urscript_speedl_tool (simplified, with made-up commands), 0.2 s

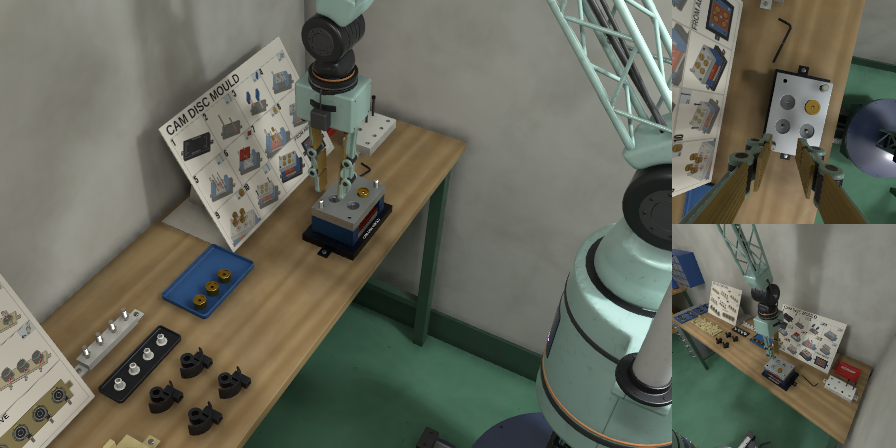R 3 974 1176, 0 100 1, 90 0 -45, 38. Camera 1122, 1 68 73, 100 -1 0

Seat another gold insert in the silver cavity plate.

speedl(in_tool([-0.219, -0.136, 0.018, -0.03, 0.00, -0.18]), a=5)
rq_move(200)
